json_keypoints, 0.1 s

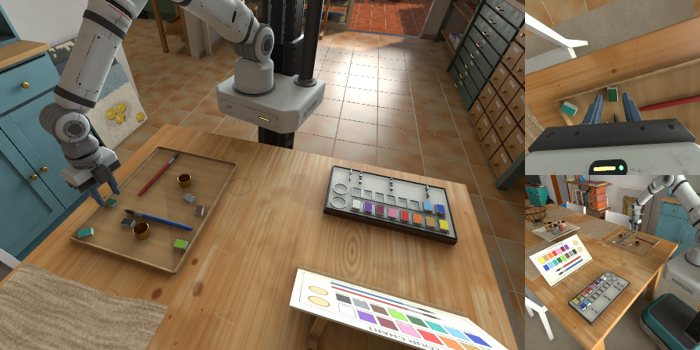R 675 -65 40, 1 0 -100, -100 -3 -1, 35. Camera 866 519 574, -62 -36 -70, -52 86 1
{"arm": {"points": [674.0, -65.1, 160.3, 702.8, -64.4, 40.5, 647.4, -65.8, 40.0]}}

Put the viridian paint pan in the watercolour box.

{"arm": {"points": [673.2, -65.6, 151.9, 697.5, -65.0, 32.1, 651.1, -66.2, 31.7]}}
